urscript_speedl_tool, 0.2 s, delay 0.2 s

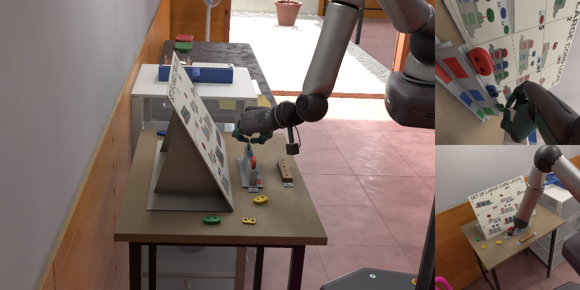R 105 531 1384, -9 73 68, -99 -14 2, 0, tips 17 36 106, 19 53 108, 6 43 73, -10 40 65, -21 40 58. Base. Camera 1373, 2 37 93, 100 -4 0

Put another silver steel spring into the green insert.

speedl(in_tool([0.001, -0.001, 0.003, 0.00, 0.00, 0.00]), a=5)
rq_move(255)
set_thumb([0.000, 0.000, 0.000])
set_index([0.000, 0.000, 0.000])
set_middle([0.000, 0.000, 0.000])
set_ring([0.000, 0.000, 0.000])
set_little([0.000, 0.000, 0.000])
set_base([0.000, 0.000, 0.00])
